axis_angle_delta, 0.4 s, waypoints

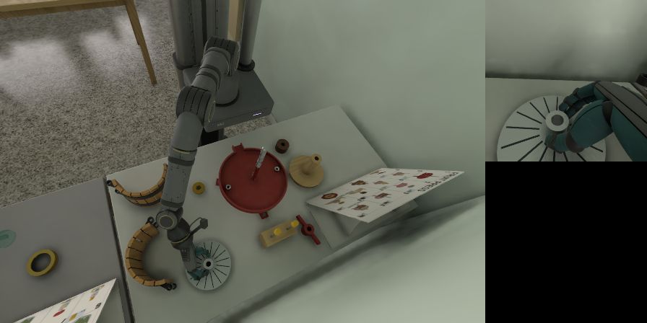R 603 -257 35, 28 50 -82, 87 -49 0, 37, tips 13 14 105, 20 63 105, 5 64 105. Base. Camera 656 -251 832, -39 28 -88, 40 91 11

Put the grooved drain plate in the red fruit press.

position: 0.1 0.1 -0.5; rotation: -0.59 -0.71 -0.38 0.1; gripper: 2.4; thumb: 0.0 0.7 0.0; index: 0.0 -0.8 0.0; middle: 0.0 -0.8 0.0
base: 0.0 0.0 0.0
